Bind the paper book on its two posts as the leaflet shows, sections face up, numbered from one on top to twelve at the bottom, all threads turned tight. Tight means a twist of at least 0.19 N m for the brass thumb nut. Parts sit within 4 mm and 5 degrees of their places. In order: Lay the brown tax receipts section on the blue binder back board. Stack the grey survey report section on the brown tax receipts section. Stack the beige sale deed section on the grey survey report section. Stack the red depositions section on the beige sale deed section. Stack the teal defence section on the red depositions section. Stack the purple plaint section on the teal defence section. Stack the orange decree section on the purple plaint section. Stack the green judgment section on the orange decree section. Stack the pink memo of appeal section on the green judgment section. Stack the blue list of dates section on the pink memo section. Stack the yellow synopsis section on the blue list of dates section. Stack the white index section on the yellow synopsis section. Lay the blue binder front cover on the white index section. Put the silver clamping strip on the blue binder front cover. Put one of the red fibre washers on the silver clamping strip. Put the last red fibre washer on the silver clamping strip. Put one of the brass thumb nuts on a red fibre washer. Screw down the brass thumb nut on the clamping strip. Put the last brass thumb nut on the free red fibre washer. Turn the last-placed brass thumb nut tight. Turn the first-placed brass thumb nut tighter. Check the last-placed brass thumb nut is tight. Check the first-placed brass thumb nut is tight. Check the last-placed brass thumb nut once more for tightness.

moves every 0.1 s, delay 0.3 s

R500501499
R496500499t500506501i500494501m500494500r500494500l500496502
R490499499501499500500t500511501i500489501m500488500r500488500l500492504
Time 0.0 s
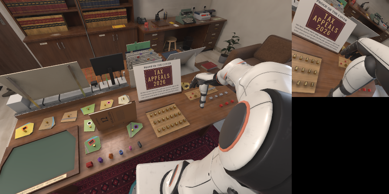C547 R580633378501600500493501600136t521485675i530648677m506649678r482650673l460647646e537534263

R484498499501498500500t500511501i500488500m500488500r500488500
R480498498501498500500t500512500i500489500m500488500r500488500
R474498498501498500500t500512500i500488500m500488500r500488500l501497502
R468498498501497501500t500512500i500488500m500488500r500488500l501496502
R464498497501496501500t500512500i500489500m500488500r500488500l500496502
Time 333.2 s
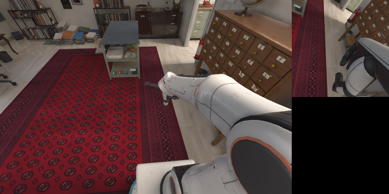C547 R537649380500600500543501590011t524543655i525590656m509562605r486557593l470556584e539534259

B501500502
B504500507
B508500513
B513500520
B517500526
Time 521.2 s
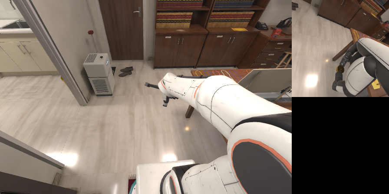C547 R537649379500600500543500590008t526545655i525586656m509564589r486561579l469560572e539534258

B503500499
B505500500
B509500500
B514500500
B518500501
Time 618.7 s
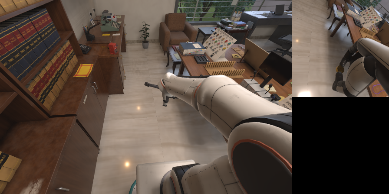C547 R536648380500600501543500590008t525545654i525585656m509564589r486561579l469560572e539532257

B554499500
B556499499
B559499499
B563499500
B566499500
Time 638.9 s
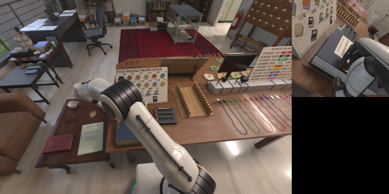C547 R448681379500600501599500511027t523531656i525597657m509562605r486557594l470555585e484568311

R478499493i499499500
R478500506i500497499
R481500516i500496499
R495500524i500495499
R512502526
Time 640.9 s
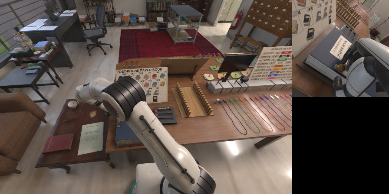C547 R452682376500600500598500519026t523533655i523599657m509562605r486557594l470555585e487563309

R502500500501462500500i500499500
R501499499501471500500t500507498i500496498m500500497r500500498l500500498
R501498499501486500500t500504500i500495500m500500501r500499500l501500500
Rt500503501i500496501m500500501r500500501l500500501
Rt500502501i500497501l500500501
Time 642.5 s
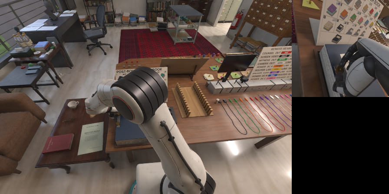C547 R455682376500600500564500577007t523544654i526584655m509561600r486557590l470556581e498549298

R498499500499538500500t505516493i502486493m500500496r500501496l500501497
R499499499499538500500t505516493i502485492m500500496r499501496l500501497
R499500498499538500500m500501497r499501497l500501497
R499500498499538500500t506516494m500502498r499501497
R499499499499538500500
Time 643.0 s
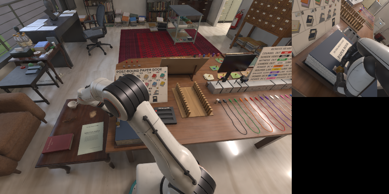C547 R454682376500600501599500517006t521545653i525584656m509561593r486558583l470558575e489560307

R498499499499538501500i503485493m500502498r500502499l500501499
R498499499499538501500
R498499500499539501500
R498499500499538501500
R498499500499529501500
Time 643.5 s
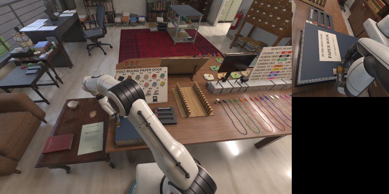C547 R454682376501600501585500448007t521546653i526584656m509564589r486560580l469559572e486573319

R498499500499515501500t508515494r499501499
hold
R499499499
hold
hold
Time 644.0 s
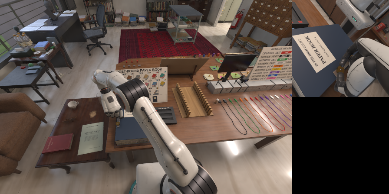C547 R453682376501600500551499414007t520546653i526585656m509564589r486561579l469560572e490579326

Rt505508497i501492496
Rt499500500i500499500
Rt500499500i500501500
Rt500498500
Rt501498500i500501500
Rt501497500i500501499
Rt502495500i499506499m500498506r500498505l501498504
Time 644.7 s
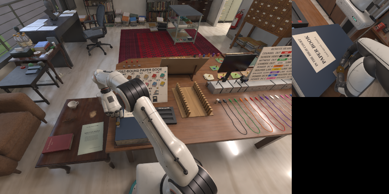C547 R453682376500600500551500414009t519545654i526587657m509564589r485561579l469560572e490578327

Rt503497501i498506499m500497510l500498504
Ri498505500m500497511r501496506l501497508
Rt502500501i499501501m499500509r500499507l500499505
R502499499500490500500m499501506r500499506l500501504
R502499498501472500500i500499500m500501504r500501505l501500502
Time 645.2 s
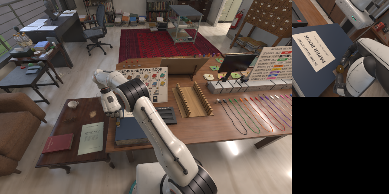C547 R453682376500600500551500414016t522540654i525593656m509562595r485559583l469558575e490579327

R502499497501460500500r500500503l501500502
R503499498501457500500r500500503
R503499499501456499500l500499502
R503498499501456499500
R503498499501456499500
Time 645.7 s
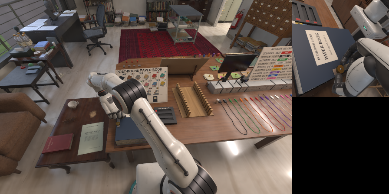C547 R453682376499600500578500437017t524540655i524594657m509562605r486557592l469557582e488576322

R503498499501456499500l501499501
R503498500501456499500
R503498500501456500500
R503498500501456500500
R502498501501457500500
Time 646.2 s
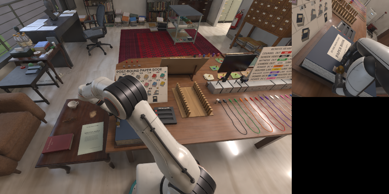C547 R454682376500600499599501516017t524540655i524594656m509562605r486557594l469556584e488562309

R501498500501466500500t500504500i500495500
R501499499501484500500
R501499499i501495500
Rt500498500i501495500
Ri500495500
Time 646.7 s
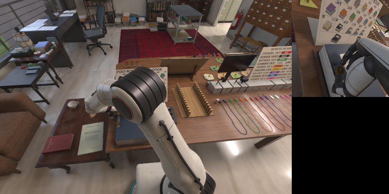C547 R455682377500600499559501581015t524541655i524593657m509562605r486557594l470555585e498549298

Ri500495500
Ri500495500
R501499499t500502499i500499499
Rt501507498i501495497m500500499r500500499l500501499
Rt501514495i502489494m500500496r500500496l501501497
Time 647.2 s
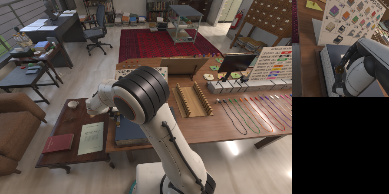C547 R455682377500600500557500582011t524540655i525584657m509562605r486557594l470555585e499548297

Rt502519493i503484491m500500495l501501496
Rt502517493m500500495r500500496l501501496
R501499499500508501500t502518493i503483491m500500496r500500496l501501496
R500499499500524501500i503483492m500500496r500500496
R500499498500535500500m500500496r500501496l500501497
R500499498500537499500m500500496r500501496l500501497
R500499497499538499500m500500496r500501496l500501497
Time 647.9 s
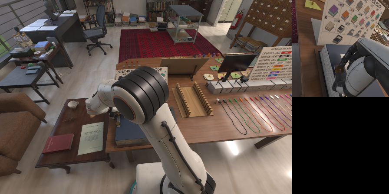C547 R455682376500600500560500580007t524544654i525583656m509562599r486557588l470557579e498549298

R499499497499538500500t508517493m500500496r500501496l500501497
R497499501500538501500
R497499502499537500500t508516493i503485492m500501497r499502498l500501498
R498499503498529500500
R499499504499514501500t510517493i503484492m500502499r499502499
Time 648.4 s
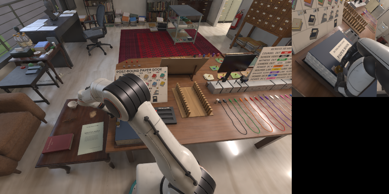C547 R455682375500600501597500522004t519546654i526582656m509562592r486558582l469559574e489560307

Rt506515494i503484493
hold
hold
Rt507511495i502488493m500499501l501499501
Rt506501499i501499497m500498507r500499502l501499502
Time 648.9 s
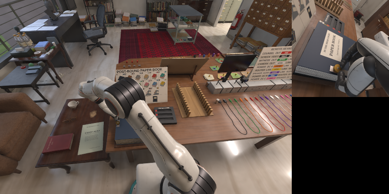C547 R454682374500600500598500481000t520551653i526579655m509564589r486560580l469560572e486568314

Rt504491503i499511500m499498512r500497509l501498506
Rt503487504i498515501m499499513r500497512l501498507
Rt505487504i498514502
Rt505493500i499506501r500500505l500499502
Rt502499499m500500502l500500502
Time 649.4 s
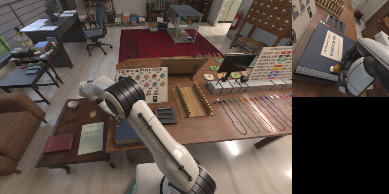C547 R454682375500600500598500482006t519546654i526585655m509562599r486558586l469558577e486568314

Ri500499500l500500502
R501496499500499500500t499501499i500501500r500500501l500500502
R501490499500498500500l500500502
R501485498500496500500
R502483496500494500500l501499501
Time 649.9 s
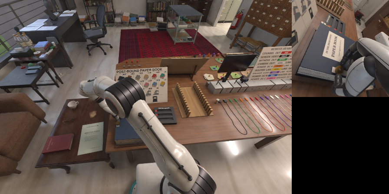C547 R454682376500600500598500482019t524538655i524595657m509562605r486557593l469557582e486568314

R502486489500493500500i500499500l501499501
R503489480500492500500l501499501
R504494473500491499500
R504498469501491499500
R504502470500492500500
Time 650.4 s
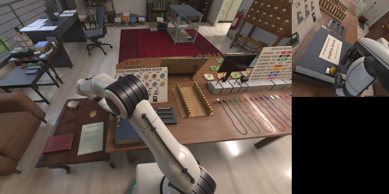C547 R454675373499600500600500492019t524538654i524596657m509562605r486557594l470556584e489563310

R504504474500492500500
R503504481500494500500
R502504489
R501503496
hold
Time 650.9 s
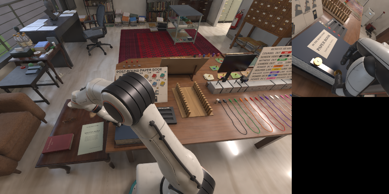C547 R456676358500600501600500509019t524538654i524595657m509562605r486557594l470555584e492553300

hold
hold
R500502501499484500500t500501500i500499499
R500505502500468500500t500503499i500496498m500500498r500500498l500500499
R501506501501463500500t500501500i500499500m501500500r500500499l500500501
R502505501501463500500t500503499i500497499m500500498r500500498l500500499
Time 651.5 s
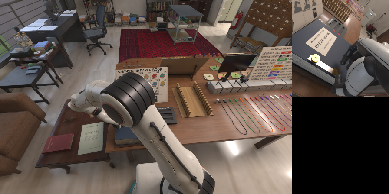C547 R456677356500600500600500510019t524538654i524595657m509562605r486557594l470555584e492553298

R502506501501462500500t501505499i501495499m500500495r500500496l501501496
R502506501501465501500t500500501i500499500m500500501r500500501l501500500
R501503500500479501500t501504499i501495499m500500501r500501500l501500500
R501501499t501510496i502490496m500501497r500501497l500501498
R501499500501499500500t501516494i502486494m500500495r500500496l501500496
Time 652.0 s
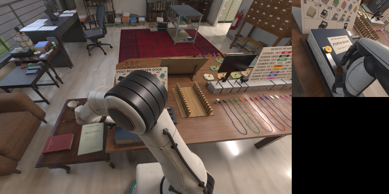C547 R456681357501600499572500569013t524542653i525591655m509562602r486557591l470556583e499546290

R501499500m500500495r500500496l501501496
Rt502516495i502487495m500500496r500501496l501501497
R501499500500503501500m500500496r500501496l500501497
R501499500500516500500t502516494i503486495m500500496r500501496l500501497
R500499500500530500500m500500496r499501496l500501497
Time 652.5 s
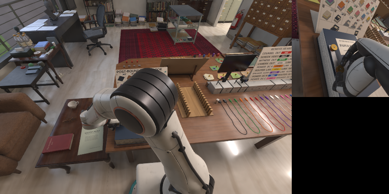C547 R456682357501600500558500582007t524545653i525586654m509562598r486557588l470556579e501544289

R499500500500537500500i502487494m500501496r499501496l500501497
R500500499499538500500
R500500499499537500500m500502498r500502498l500501498
R500500499499538500500
R499500500499538500500
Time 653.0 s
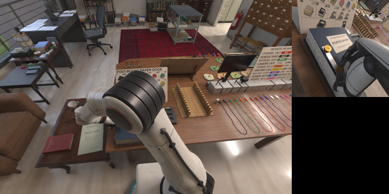C547 R456682357500600501584500554007t523546654i526585655m509562591r486559582l469558574e495548293

R499500500499537500500
R499499500499538500500
R499499500499538501500
R500500500499538501500
R500499501499538501500
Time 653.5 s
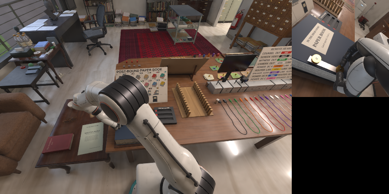C547 R455682357501600501599499486007t523546654i525586655m509564589r486560580l469560572e488559304

R500499501499537501500
R500499501499535501500
R500499500499522501500
hold
hold
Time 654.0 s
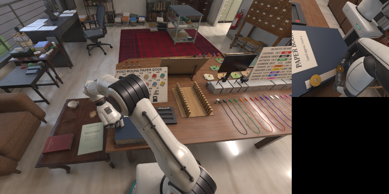C547 R454682357501600500566499425007t523546654i525586655m509564589r486560580l469560572e490565315

R501499499500500501500t504512495i502490495
Rt501504499i500496499
Rt500499500i500501500
Rt500499500i500501500
Rt500499500i500501500
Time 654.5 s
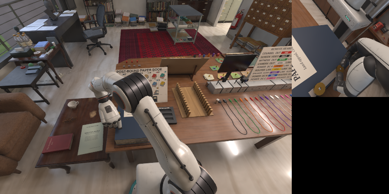C547 R454682357501600499550499413007t523546654i525586655m509564589r486560580l469560572e492566317

Rt500498500i500502500
Rt500496500i499504499
Rt500496500
Ri499503500m500499505r500499502l501498503
Rt501499500i500502501m500499508r500499505l500498505
R501499500500497500500m500500508r500496507l501497508
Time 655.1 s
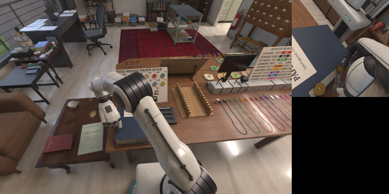C547 R454682357500600499550499413014t523541654i525590655m509564589r486560580l469560572e492566317

R502499499500482500500i500501501m500500508r500498508
R503499498501465501500m500499507r500499506l500500504
R503499498501457500500m500499506r500501505l500500502
R503499498501456499500r500500503l500500502
R503499499501456499500r500500503l501500502
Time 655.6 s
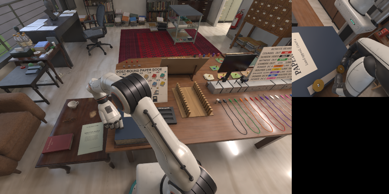C547 R454682357500600499565499424017t524540654i525593656m509563601r486557589l469556581e491566316

R503498499501457500500l501500502
R503498499501456500500
R503499500501456499500l500499501
R502499500501457499500
R502499500501457500500
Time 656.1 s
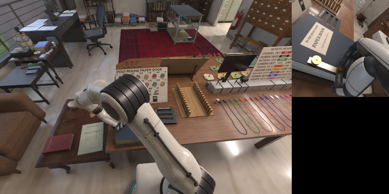C547 R455682357499600499600501498017t524540654i525593656m509562605r486557594l470556584e489558303

R503498501501456500500
R503498501501459500500t501503500i500498500
R502499499501475500500t501505501i500496501
R501499499i500496501
Rt500498500i501495500
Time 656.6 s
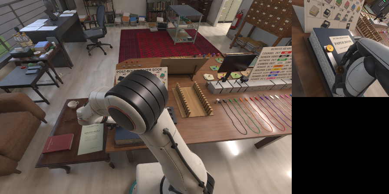C547 R456682358500600499569501573017t524540654i525593656m509562605r486557594l469555585e498546291

Ri501494500
Ri501494500
Ri500495500
Rt500505499i500497498m500500499r500500499l501500499
Rt501512497i501492495m500500496r500500496l501501497
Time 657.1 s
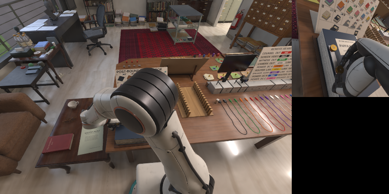C547 R456682358500600499558500581012t524540654i526586657m509562605r486557594l469555585e502543289

Rt502517494i503486492m500499495l501501496
R501499499500502500500m500500495r500500496l501501496
R501499499500515500500t502510496i502490495m500500495r500500496l501501496
R500499499500530500500t501506498i501493497m500500496r500500496
R499499499500537500500t501508497i501492496m500500496r500501496l500501497
R499499498500538500500t501510496i501491495m500500496r500501496l500501497
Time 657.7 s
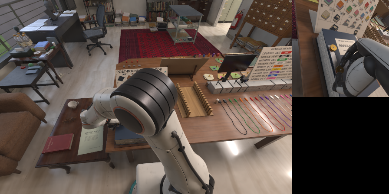C547 R456682357500600500561500579007t524544654i526584656m509562599r486557589l470556580e501544289

R499499499499538500500t502512495i502489494m500500496r499501496l500501497
R499499499499537500500t502513495i502487493m500500496r499501496l500501497
R499499499499538500500t503515494i503485492m500501497l500501497
R499499500499535500500m500502498r500502498l500501498
R499499500499522500500m500502498r500502498
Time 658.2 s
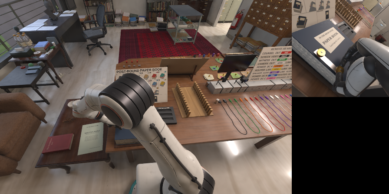C547 R456682357500600500598500521007t524544654i526584656m509562592r486558583l470558575e492552297

Rt503515494
R501498500500501501500
hold
hold
R500499500500514500500
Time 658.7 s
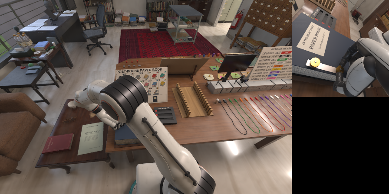C547 R455682357501600500598499481008t523545654i526584656m509564589r486560580l469559572e488559305

R499499500500527500500
R499499501499532500500
R499498501499530501500
R500498501500519501500
hold
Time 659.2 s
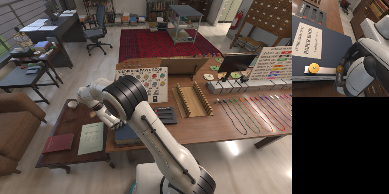C547 R455682357501600500590499456008t523545654i526584656m509564589r486560580l469559572e488562308

hold
R500498501499514500500
R499498501499528500500
R500499502500532500500t506515493r499501499
R502498503500530501500
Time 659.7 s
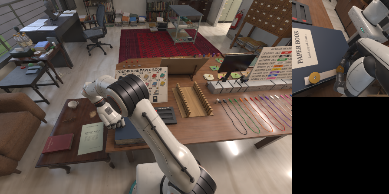C547 R455682357500600500576500435008t522545654i526585656m509564589r486560580l469559572e489564312

R502498503500519501500
hold
hold
hold
Rt504507497i501492497
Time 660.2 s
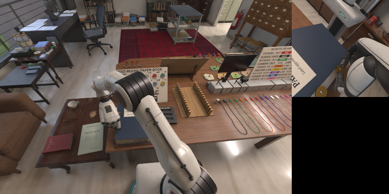C547 R454682357501600500539499408007t521546653i526584656m509564589r485561579l469560572e493566318

Rt501500500i500499500
Rt500499500i500501500
Rt500499500i500501500
Rt500498500i500501499
Rt500497500i500501499
Rt501494500i499506499m500498506r500500504l501498504
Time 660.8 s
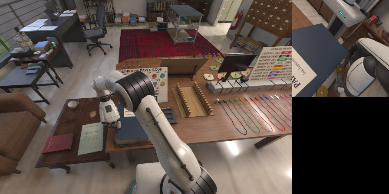C547 R454682357501600500539500408009t521544654i525586657m509564589r485561579l469560572e493565318

Rt502497501i499507500m500497510r500498505l500498504
Rt503498501m500497511r500497510l501497508
Ri500501500m499500509l500499505
R501496498500496500500t501499500i500501500m499501506r500500505l500500504
R501490498500490500500m500501504r500500503l501500502
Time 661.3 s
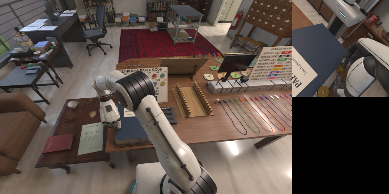C547 R454682357500600500539500408017t522539654i524593656m509562595r485560583l469558575e494565318

R501486500500482500500r500500503l501500502
R502484502500473500500l501500502
R501486508500467500500r500500502l500500502
R500490517501463500500
R499495525501460499500l501499501
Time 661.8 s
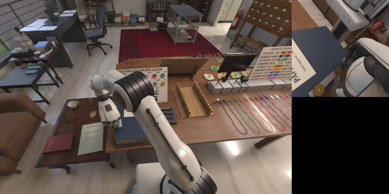C547 R454679357500600500553500415019t523538654i524596656m509562605r486558592l469556582e493564316

R499499530501459499500l501499501
R499502530501460499500
R499504525501464499500
R499505517502474500500
R500505510502487500500
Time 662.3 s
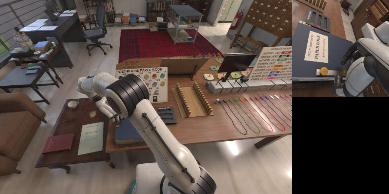C547 R454674368499600499595500470019t523538654i524596656m509562605r486557594l470556584e489563311

R501503504
hold
hold
hold
R502502500501484500500t501501500i500499500
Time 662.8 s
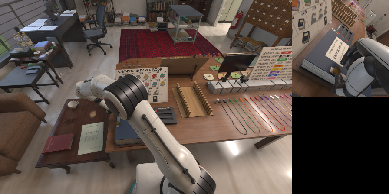C547 R453677377500600499600500509019t523538654i524596656m509562605r486557594l470555585e488562309

R504505501501468501500t501504499i501496499m500500498r500500498l500500498
R504505499501463501500t500501500i500499500m499500500r500499500l501500500
R503505500501462500500t500504499i500496499m500500498r500500498l500500498
R502507500501462500500t500499500i500499500m500500501r500500501l500500501
R502507500501464500500t500502499i500496499m500500499r500500498l500501499
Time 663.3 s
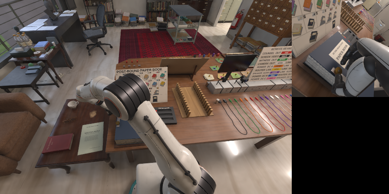C547 R454679377500600500595500532017t524539654i524594656m509562605r486557594l470555584e491558305

R502503499501478500500t500502501i500497501m500500502r500500501l501500501
R501500498500493501500t500499501i500496501
Ri500496501
Ri501495500l500500501
Ri501495500
